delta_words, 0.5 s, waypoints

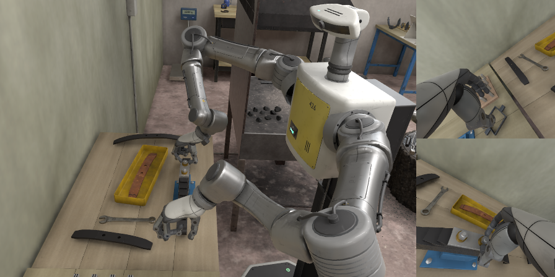R -52 791 1117, 1 100 1, -95 1 33, 11, tips 16 31 122, 18 70 123, 7 47 80, -11 44 71. L -46 705 658, 0 100 0, 100 0 2, 50, tips 13 -17 134, 26 -84 135, 7 -84 135, -11 -44 72. Base. Camera 939, 3 52 86, 100 -5 0

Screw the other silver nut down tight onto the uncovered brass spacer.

R left 1 away 1 tipnear 1 ccw 67 open 1t501501500i500499500m500500500r500500500 L away 1 tipaway 0t499501500i500499500m500499500r500500500 B500500500
